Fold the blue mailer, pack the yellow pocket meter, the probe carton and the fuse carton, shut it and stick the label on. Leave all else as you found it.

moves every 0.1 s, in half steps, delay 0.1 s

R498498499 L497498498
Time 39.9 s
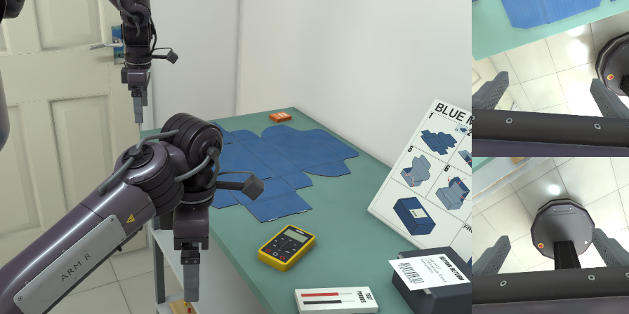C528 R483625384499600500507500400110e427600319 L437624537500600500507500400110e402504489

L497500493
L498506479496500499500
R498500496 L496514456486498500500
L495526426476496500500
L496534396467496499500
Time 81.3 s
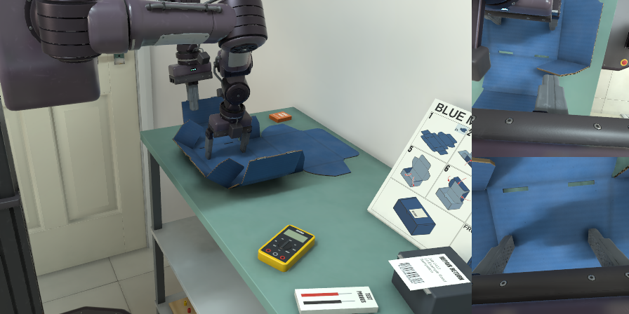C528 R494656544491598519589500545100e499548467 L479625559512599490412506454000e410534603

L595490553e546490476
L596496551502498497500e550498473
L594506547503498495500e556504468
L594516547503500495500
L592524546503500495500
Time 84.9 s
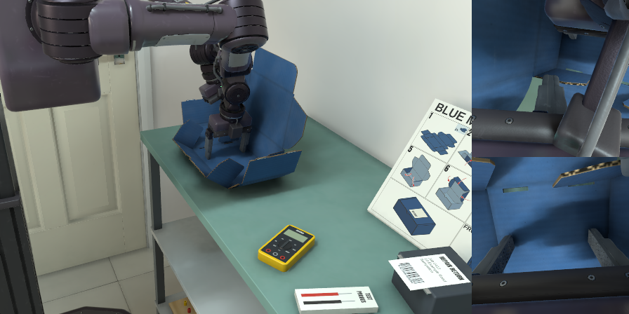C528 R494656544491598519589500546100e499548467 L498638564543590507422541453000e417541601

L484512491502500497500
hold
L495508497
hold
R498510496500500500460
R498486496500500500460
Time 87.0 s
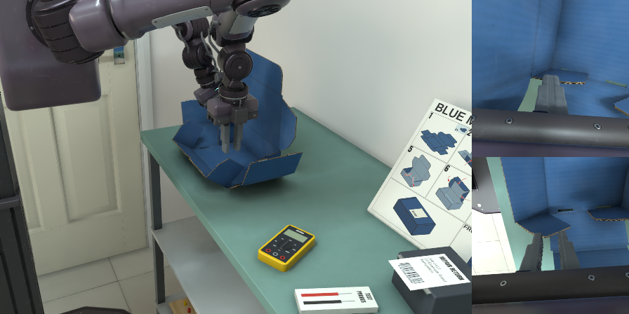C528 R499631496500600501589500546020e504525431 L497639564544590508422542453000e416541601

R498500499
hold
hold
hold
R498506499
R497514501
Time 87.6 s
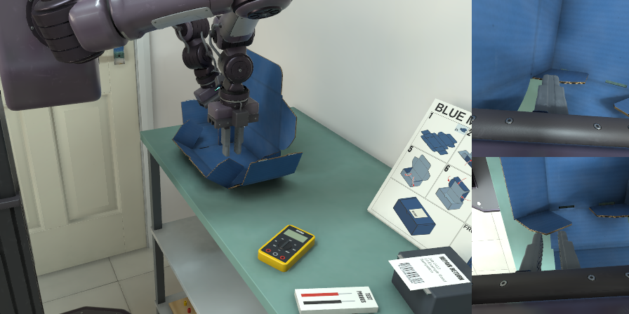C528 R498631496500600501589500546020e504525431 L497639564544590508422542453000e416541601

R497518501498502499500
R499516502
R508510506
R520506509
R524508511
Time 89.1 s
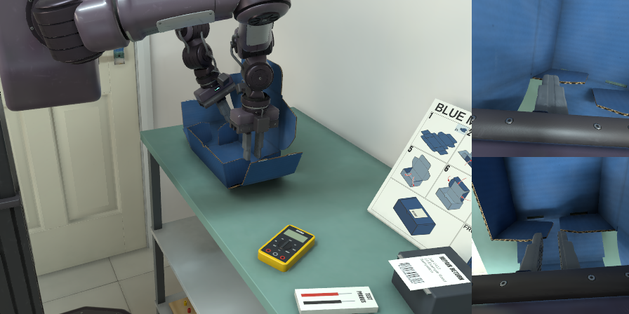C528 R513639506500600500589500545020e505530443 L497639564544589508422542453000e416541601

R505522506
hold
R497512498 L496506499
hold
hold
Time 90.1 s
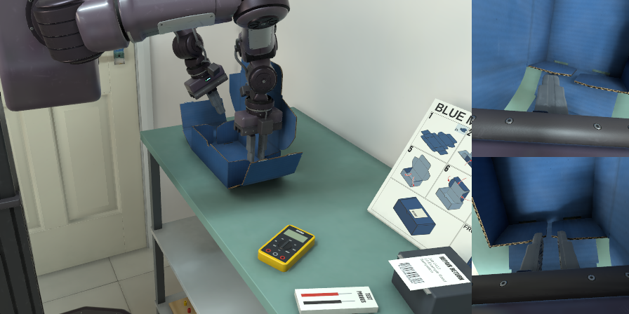C528 R514641507500600500589500545019e505531445 L487628563543590508423542452010e407537605

L447474534471458500540
L460486541466450501535e425506517
L470492540464448500500
L474496538464450500500
L476498542464450500500
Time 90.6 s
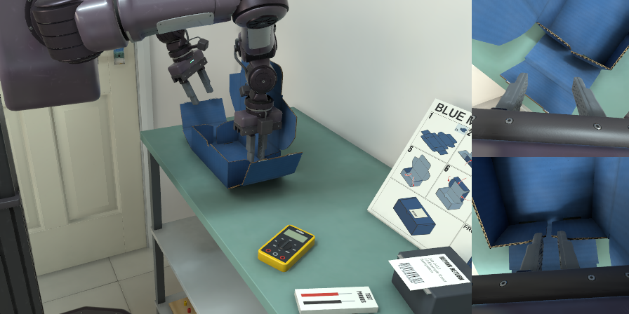C528 R514641508500600500589500545019e505531445 L475624573543590498455520413060e384539610

L478502546464450500500
L480502547464450500500
L483504546464448500500
L484508545464448500500
L487510544465450498500
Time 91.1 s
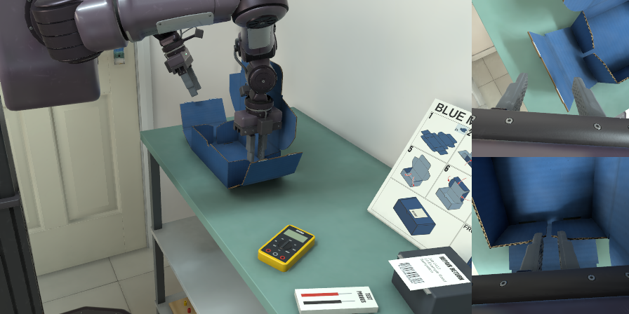C528 R514641508501600500589500545019e505531445 L470626588548587488507483402060e367544609

L489510541465450498500
L490514539464450500500
L493514534467454499500
L496508519481472499500
L499502504494490501500
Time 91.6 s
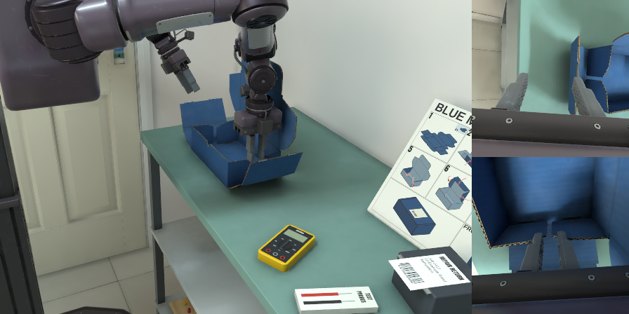C528 R514641508501600500589500545019e505531445 L468629597553583484541459419060e360546607

L501498498500498500500
hold
L498500499
L499512502495500497500
L499524502489500495500
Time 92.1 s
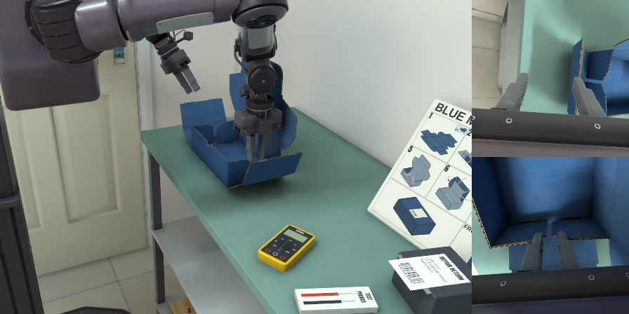C528 R514641508501600500589500545019e505531445 L468631597555582483541455420060e359546607

L503532492
L510534478
L513534470e530504509
L515528467498500499500e533502508
L520504460493500495500e521500505
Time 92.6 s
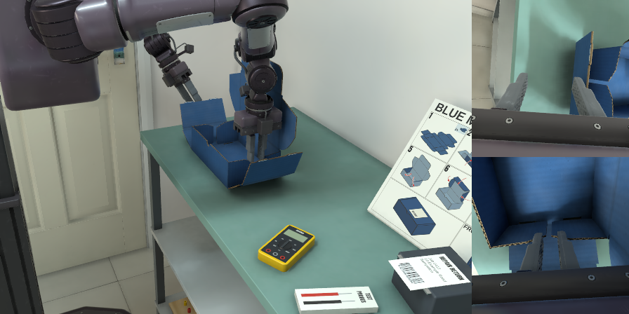C528 R514641508500600500589500545019e505531445 L470639592556581480540453422060e365547608

L523482453490500493500e515500503
L526476445487500494500
L528484442486500493500
L528498442486500493500
L526514445486500493500
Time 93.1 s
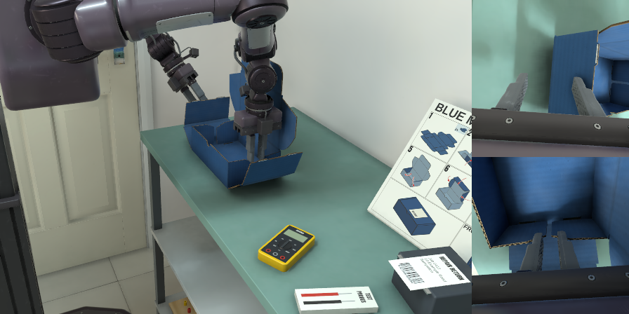C528 R514640508501600500589499545019e505531445 L478636577562573470537440429059e369548609

L525526447486502493500
L521532451487502494500
L521518456
R495510494 L516498462502500501500e533502501
L516486462508500503500e533496501
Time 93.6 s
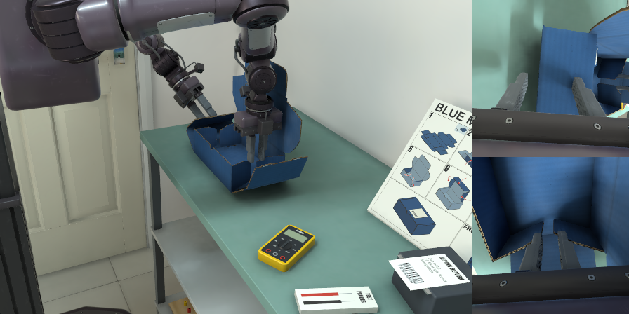C528 R514641508501600500589499545020e505531445 L484640566564569465534434433060e378552610

L516484462509500504500e536494500
L518490459511500505500
L518498459511500505500
L517504465514500507500
L513508475519500511500
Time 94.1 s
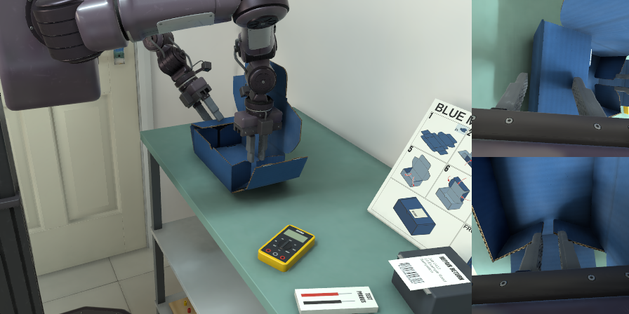C528 R514641508501600500589499545020e505531445 L489639556559576474538445426060e389551609

L507512483527500514500
L504512491530502516500
L502510494530502516500
L501510496532500517500e580486475
L501510496532498517500e586484470
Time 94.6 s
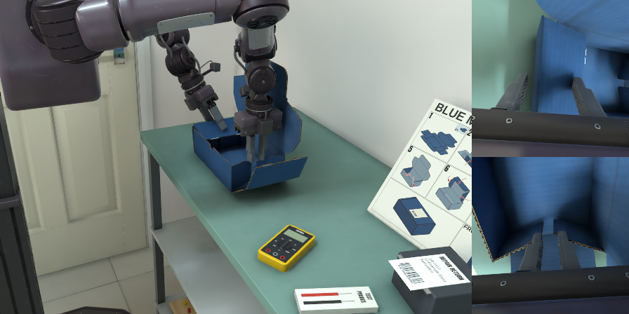C528 R514641508501600500589499545020e505531445 L490641554548588497543473414060e406548606

L499514497534500518500e588490463
L498520499534500518500e588496453
L498526499532500520500
L497530501521500515500
hold
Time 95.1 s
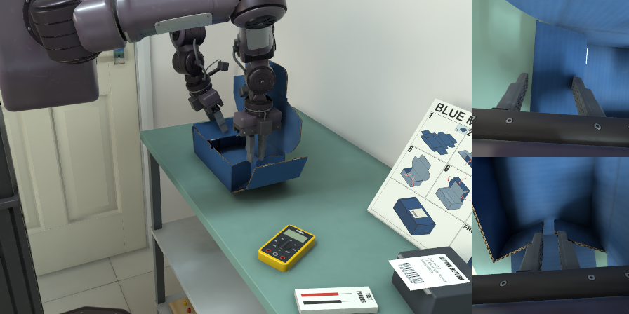C528 R514641508501600500589499545019e505532445 L490639553539590517545497411058e424545597

hold
hold
R496502495 L494538508503498507460
R496496495 L495544514501498506460
L495548521501498506460
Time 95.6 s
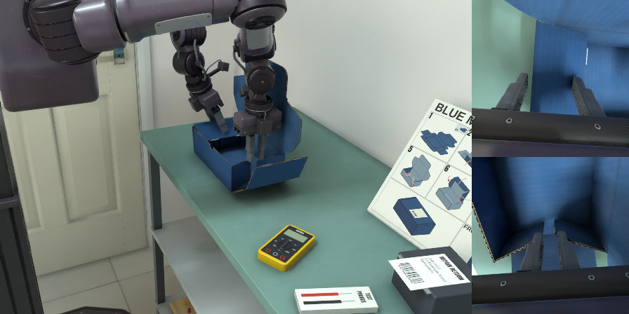C528 R513640507501600500589499545020e505532445 L491640553541590513544493411055e422545598

R499500497 L494552527
L491558538510498510460
L491566545512498511460
L489572551515496513460
R504504508 L503504507499500502510 B500500500
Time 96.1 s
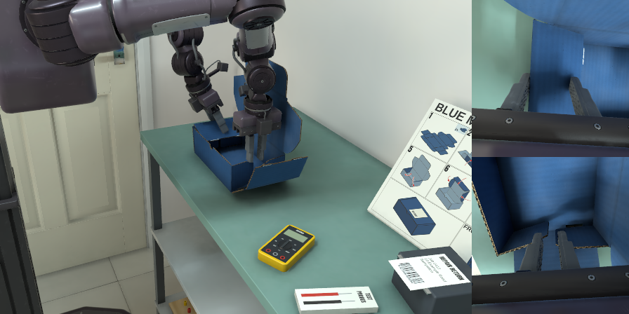C528 R513640506501600500589499545020e505531444 L491640554543590510543490410051e419546600

B500500500
R506504509500500500500 L501504503502498504500
hold
hold
L493504500508500503489
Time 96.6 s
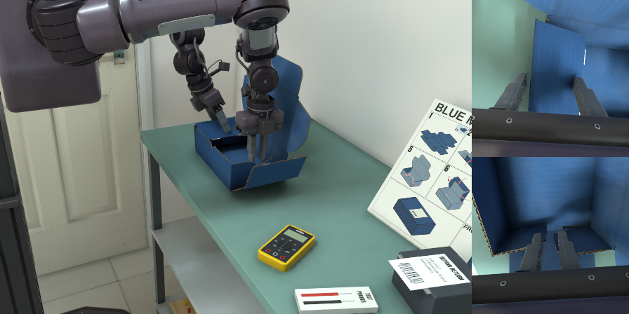C528 R515641508500600499589500545020e505532445 L492640554543590509543489410062e418546600

L489502498
hold
hold
hold
hold
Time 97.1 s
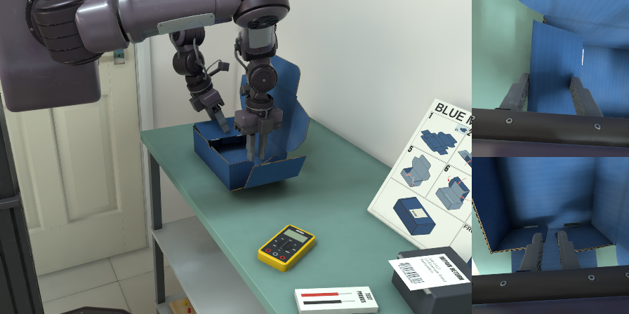C528 R514640507500600500589500545020e505531444 L492640554543590511543490410054e419546599

R501506496 L496506502499500502506
R503510492 L497504501
R504514491500502500500
R502514489
R500510493 L499504497
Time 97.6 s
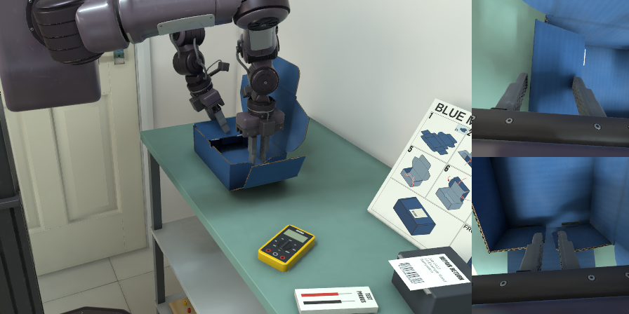C528 R515641506500600500590500544020e505532443 L491640554542590510543490410060e419546600

L501504496499498502500
L500506493
L501506491
L501506491499500502500
L503506492498498503500
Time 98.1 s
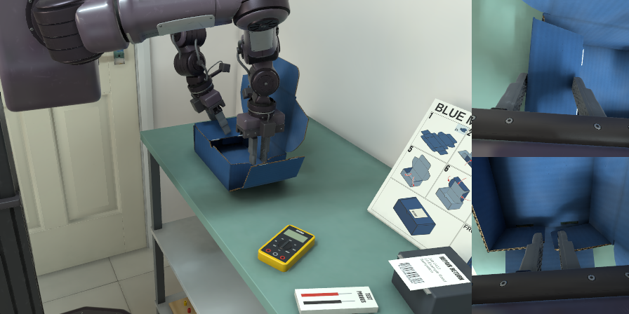C528 R515641506500600500590500544020e505532443 L492641552541591510544490411060e420547599

L502510494504498505500e525500485
L501516496513500506500e540498474
L499520497516500509500
L497520501516500509500
L496516502510500507500
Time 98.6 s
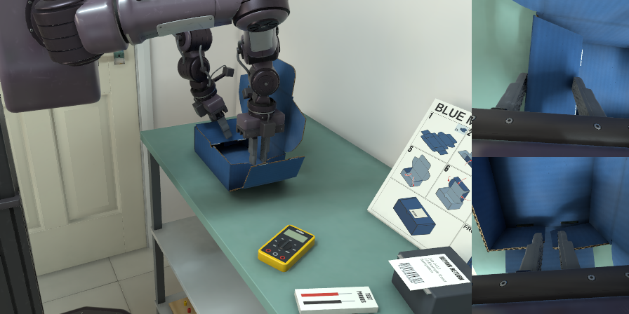C528 R515641506500600500590500544020e505532443 L493644551536591520545502410060e429547593

hold
hold
R497502498 L497506508498500499460
R497498498 L495510514497502498460
R497498498 L495512518495502497460
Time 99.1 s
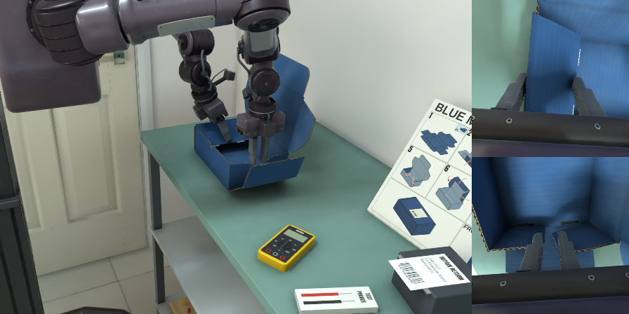C528 R515641505500600500590500544020e505532443 L493645552537591518544500410060e428547594

R498500499 L495516518496502499500
L494518520499500502460
L495526521503500502490
L496534527507500505490
L496540531508498506490
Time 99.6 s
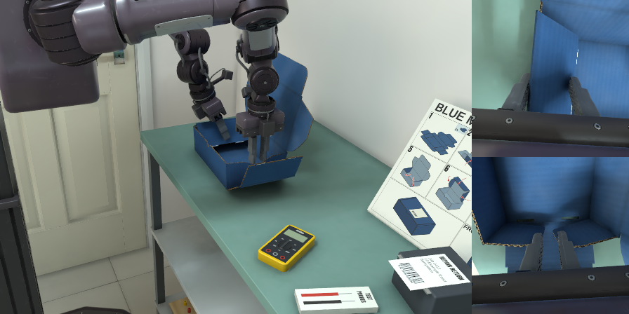C528 R515640505501600500590499544020e505532443 L492646554539591515542497409049e424548596

R501504506500500500500 L496546531508498506490
R501504506 L494550530
L495548528
L495546528507496507490
hold
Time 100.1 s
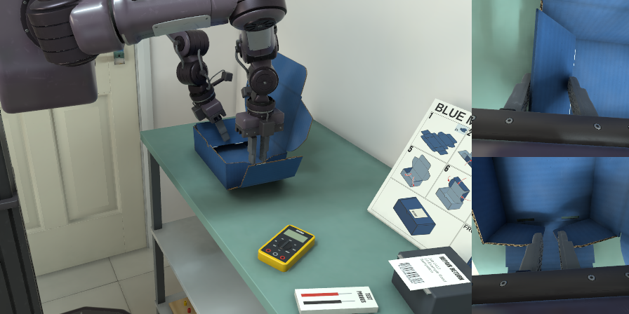C528 R515640505501600500590499544020e505532443 L492647554539591515541497409046e424549596

L494542527508496506500
hold
L495538525508496506490
hold
hold
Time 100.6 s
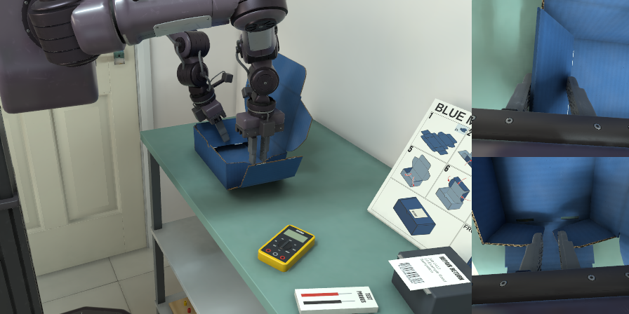C528 R515641505501600500590499544020e505532443 L492648555539591515542497409043e424549596

hold
L496534524507496505490
hold
hold
hold
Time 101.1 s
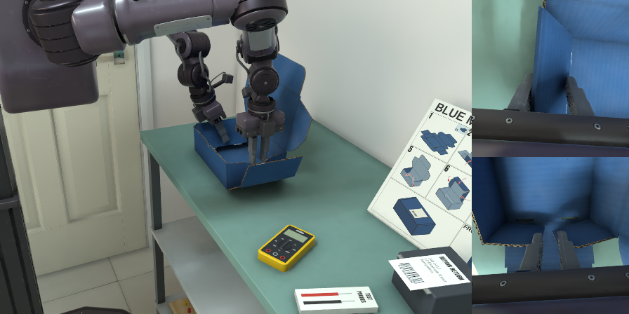C528 R515641505501600500590499544020e505532443 L492649555538591515542498409040e424550596

R501492503500500500520 L496520517506498502510
R499480502 L498512511504498501506
R495478497500504500500 L497502501e513496492
R494482488501508498500 L499494494502500501500e511494491
R494490488 L497494493e509496494
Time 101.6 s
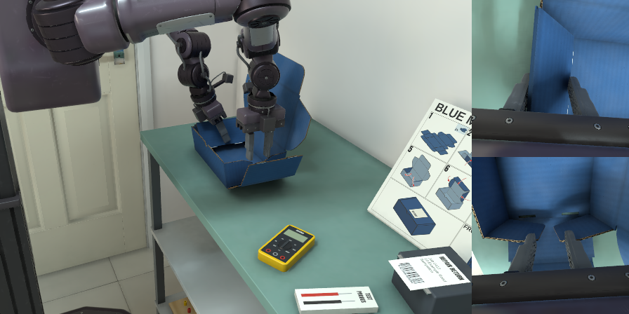C528 R515637504501600500591499541040e505530440 L493648555538591515542498409048e424549596

R496496492500502500500
hold
hold
hold
hold
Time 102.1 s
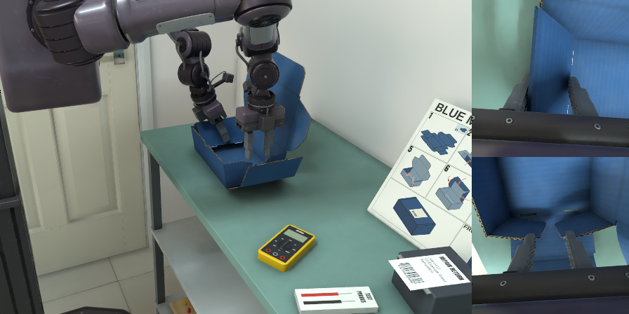C528 R515636504501600500591499541040e505529439 L492648555538591516542498409048e425548596

hold
hold
R496500499 L496500499
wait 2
R498500499
hold
R498502499
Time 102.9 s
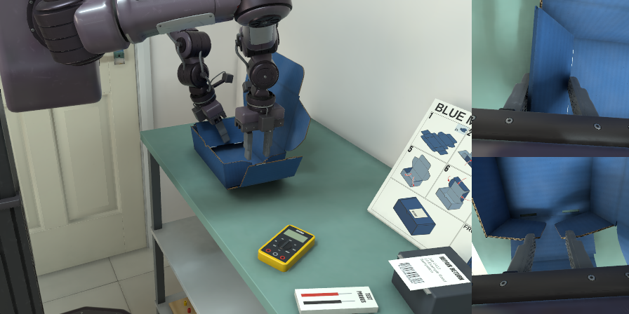C528 R514637504501600500591499541040e505529439 L492648555538591516542498409048e425548596

R497506501
R496510499
R496514499
R497514501
R498512499
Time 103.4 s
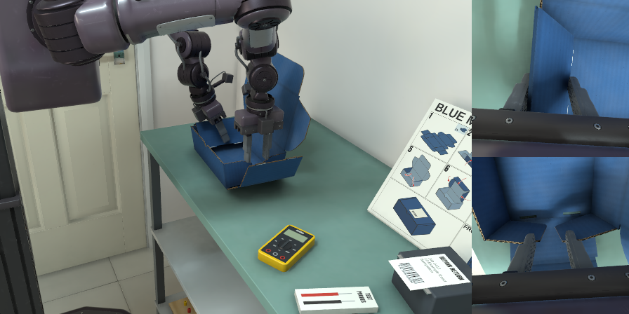C528 R514639504501600500591499541039e505531440 L492648555538591516542498409047e425548596

hold
hold
R496514499501500503481
R494518501
R493520503500498500500
R492524504
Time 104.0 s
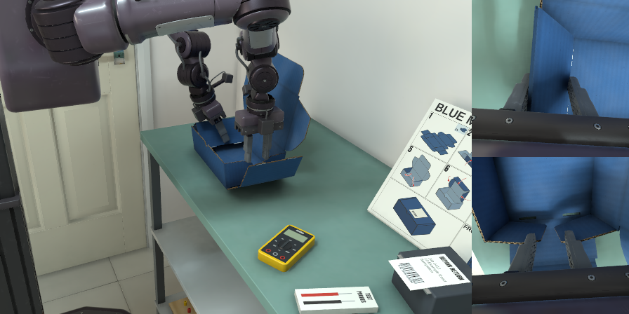C528 R514639505501600500591499541037e505531441 L492648555538591516542498409047e425548596

R493524503
hold
hold
L499502509502500501490
L498510518503500502490
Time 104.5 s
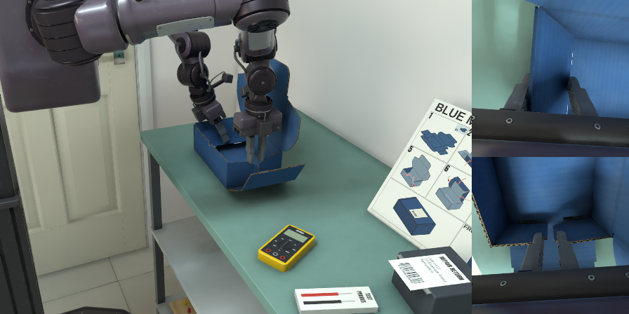C528 R514641506501600500591499542018e505532442 L492648556538591516542499409047e425549596

L497514522503500502490
L497516522
L498512513
L498506506501500498462
hold
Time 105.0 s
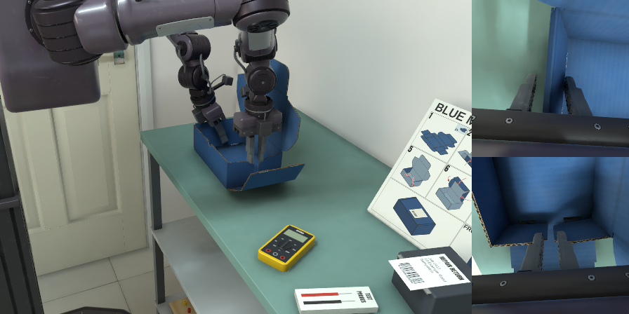C528 R514640506501600501591499542018e505532442 L492651559538591517542500409024e423550597

hold
L500500500
hold
R499500497500500500500 L499500497500500500500
hold
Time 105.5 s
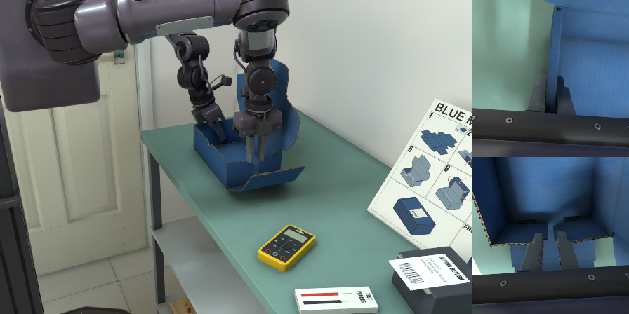C528 R514640506501600500591499542019e505532442 L491652560538591517542500409009e422550597

hold
R499502497
hold
hold
L499498497
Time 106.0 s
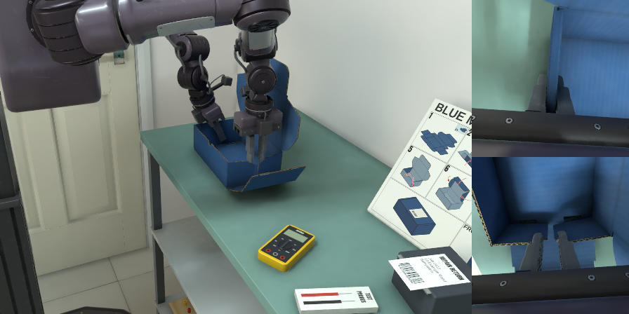C528 R514640506501600500591499542020e505532442 L491652560537591517542500409009e423550597

hold
L499502497500500500507
L501512498
L501520498
L500528500
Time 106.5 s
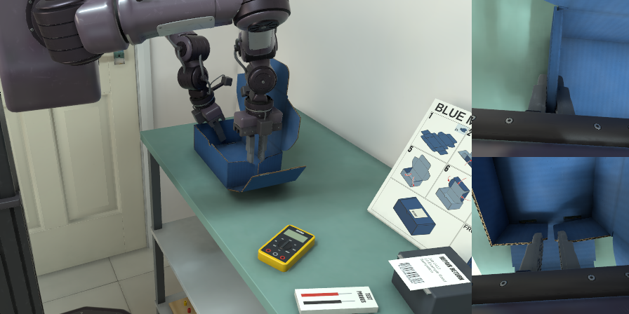C528 R514640506501600500591499542019e505532442 L491652560537591517542500409009e423550597

L500536500
L498536499499500502500
L497534501
L497538501500500500507
L498538503
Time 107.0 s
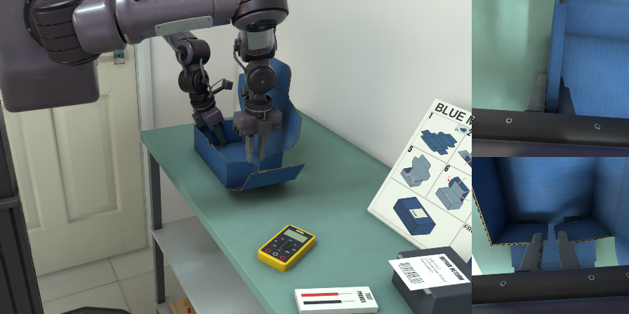C528 R513640506501600500591499542020e505532442 L491655560536592517542500409010e423552596

hold
L499532502
L499520502
L500512500
hold
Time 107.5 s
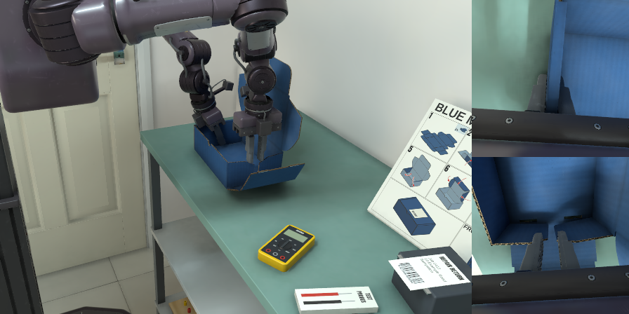C528 R513640506500600500591500542019e505532442 L491655560535592516542500409010e423552597

hold
R502466489501500498540
R503432475503504499540 L502512501
R506432456509520504540
R513454439516540509500
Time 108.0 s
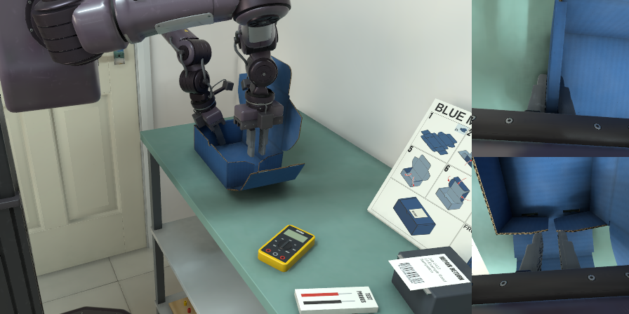C528 R514631502500600502592499539032e505527432 L491655560535592516542500409010e423552597

R517474439521552512500e487506389
R516486448523558513500 Le505502496
R517492454523560513500
R518494452523562513500
R521498451524562514500
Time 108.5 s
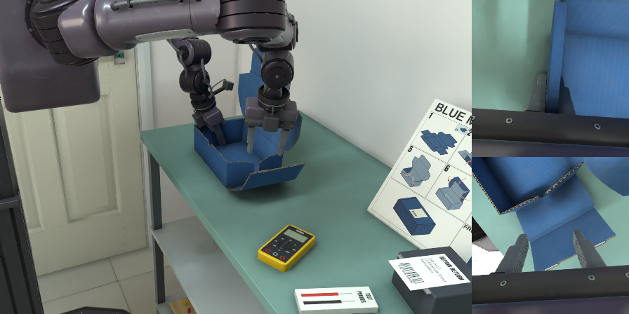C528 R519625487496597524599507487060e498533401 L491655560535592516542500409010e423551596

R522502450524560514500
R524504451523560513500
R526506455523560513500
R527508458523560513500
R527510460524562511500
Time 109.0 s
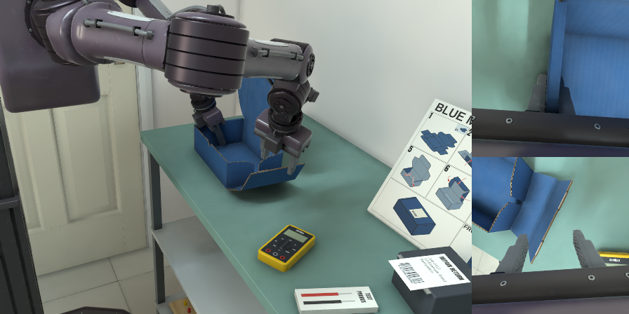C528 R527626472506588547569530435060e483542379 L491655560535592516542500409010e423551596

R528512463524562511500
R526514469521556512500
R516508484514534507500
hold
hold
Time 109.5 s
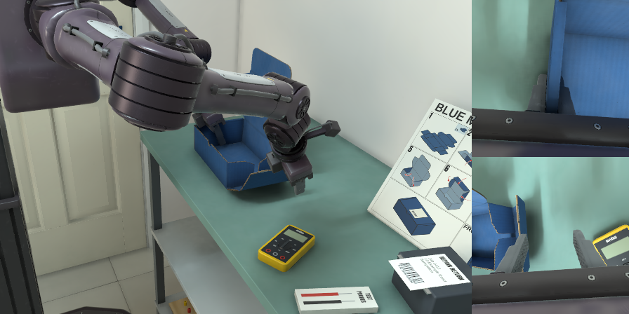C528 R532629465520581556536547419060e474546372 L491655560535592516542500409010e423551596

hold
R499500502
hold
R499500504
hold
hold
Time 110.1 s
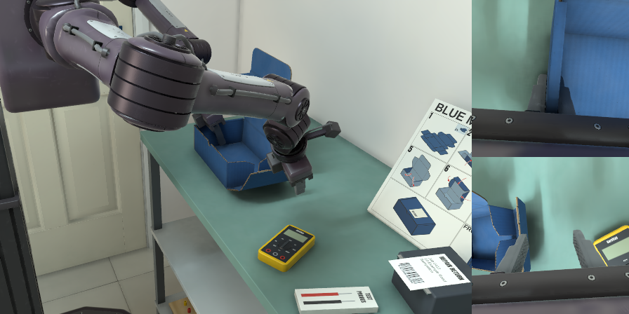C528 R532629465520581555537546419060e474546372 L491655560535592516542500409010e424551596

R499498502
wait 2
R497510501
R497522501
R492528512
R487532525
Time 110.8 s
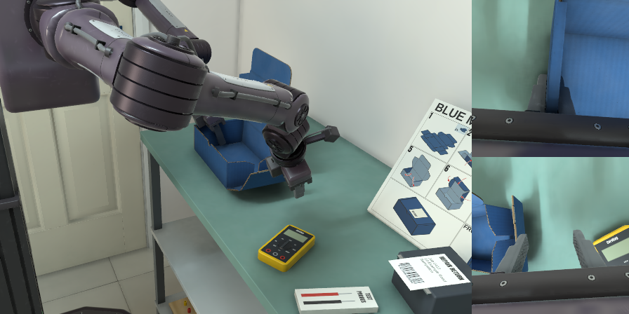C528 R532633466519581555537546419060e476546373 L491655560535592516542500409010e423551596

R486534531
R485528533502500501500
R480502540506500502500
R477478547509502504500
R475474553511500505500
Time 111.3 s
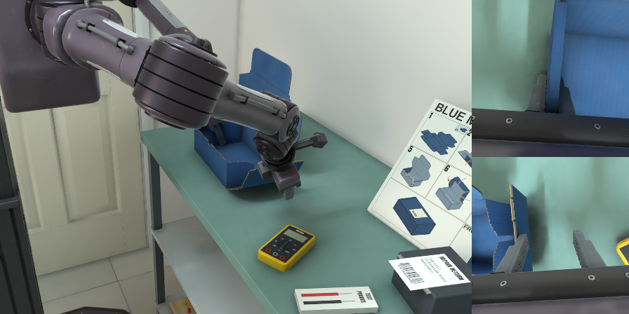C528 R527636477518579559535550421060e481547377 L491655560535592516542500409010e423551596

R473482557513500506500
R473494557513500506500
R474506555513500506500
R477522552514500505500e528508529
R477530547514500505500
